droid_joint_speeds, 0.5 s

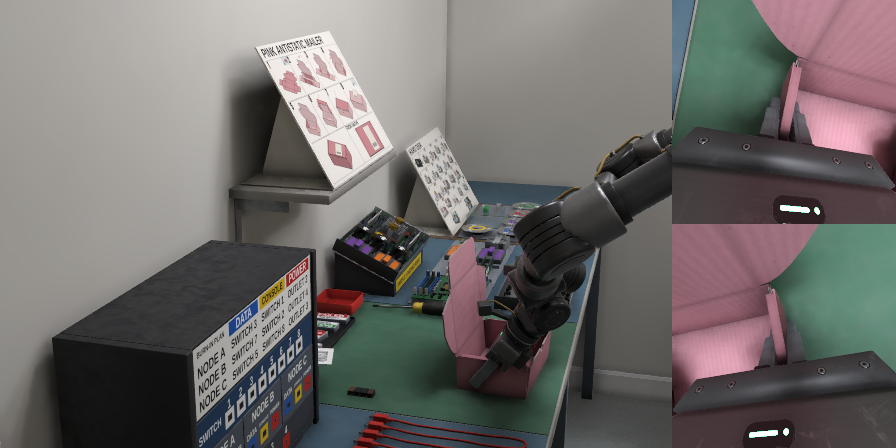R joints 53 11 -100 75 -28 -55 122, 563 -57 25, 57 2 -82, 4 -100 0, 9. L joints 58 22 -110 85 -25 -56 133, 552 151 27, 59 3 -81, 6 -100 1, 13. Torso joints 927. Base. Camera 56 1805 814, 42 -87 -27, -90 -43 -1

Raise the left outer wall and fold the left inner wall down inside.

[0.00, 0.00, 0.01, -0.01, -0.01, 0.01, 0.00, 0.94, 0.00, -0.03, -0.07, -0.07, 0.05, 0.05, 0.02, 0.89, -0.003, 0.000, 0.000, 0.000]
